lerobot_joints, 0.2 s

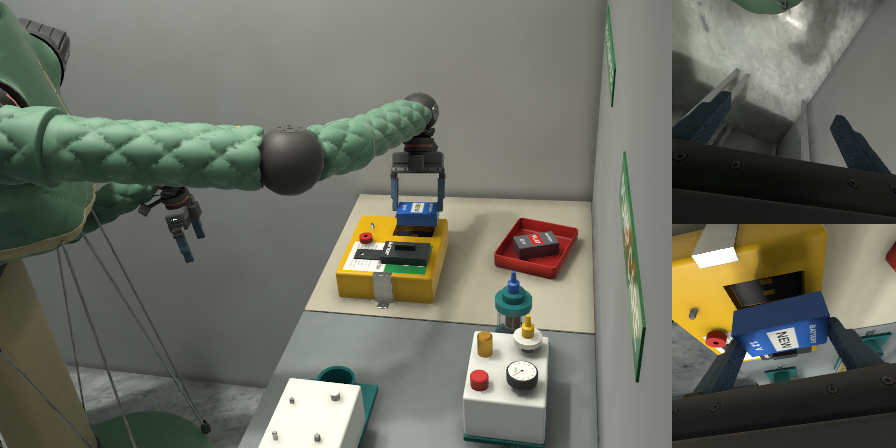R joints 82 14 -99 70 -100 104 -14, 869 -48 937, -16 -44 -88, 94 -33 -1, 89. L joints -28 7 -14 144 2 -107 7, 328 157 808, 12 -9 -99, 18 98 -6, 110. Torso joints 778. Camera 614 -1439 1774, 4 85 -52, 99 -12 -12
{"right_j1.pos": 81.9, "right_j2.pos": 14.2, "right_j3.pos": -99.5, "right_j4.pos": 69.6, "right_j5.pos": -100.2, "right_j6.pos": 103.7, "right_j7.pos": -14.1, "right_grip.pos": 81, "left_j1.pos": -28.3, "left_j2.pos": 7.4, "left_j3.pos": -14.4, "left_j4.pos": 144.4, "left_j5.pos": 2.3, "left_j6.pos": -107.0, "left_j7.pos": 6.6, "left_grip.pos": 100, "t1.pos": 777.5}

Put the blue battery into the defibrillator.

{"right_j1.pos": 81.2, "right_j2.pos": 12.7, "right_j3.pos": -100.9, "right_j4.pos": 68.2, "right_j5.pos": -98.8, "right_j6.pos": 103.6, "right_j7.pos": -10.6, "right_grip.pos": 72, "left_j1.pos": -28.2, "left_j2.pos": 7.4, "left_j3.pos": -14.4, "left_j4.pos": 144.5, "left_j5.pos": 2.3, "left_j6.pos": -107.1, "left_j7.pos": 6.6, "left_grip.pos": 100, "t1.pos": 776.8}
